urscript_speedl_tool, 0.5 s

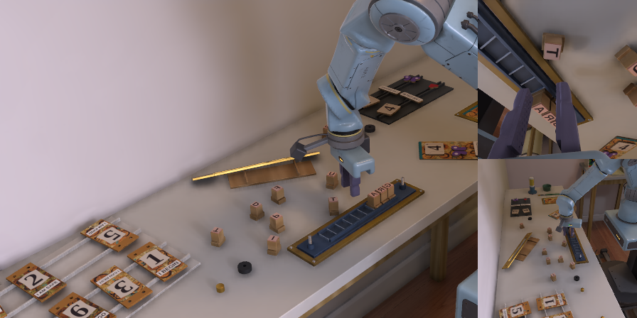R 131 725 1129, 0 100 0, -32 0 95, 27. Camera 788, -5 50 86, 99 11 0

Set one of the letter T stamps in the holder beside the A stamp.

speedl(in_tool([0.047, 0.023, 0.006, 0.00, 0.00, 0.46]), a=5)
rq_move(159)
